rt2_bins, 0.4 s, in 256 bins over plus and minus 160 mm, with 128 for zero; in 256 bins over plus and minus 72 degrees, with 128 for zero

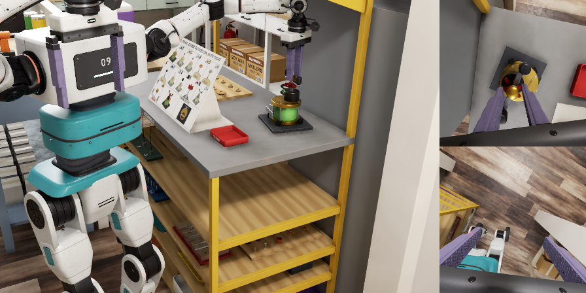R 385 -215 390, 0 0 -100, 0 -100 0, 128. L 265 730 191, 0 0 -100, -3 -100 0, 36. Base. Camera 1231 -768 727, -60 68 -43, 75 67 1

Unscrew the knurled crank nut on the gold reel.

0 128 128 128 128 128 128 0 127 128 128 128 128 50 184 128 128 128
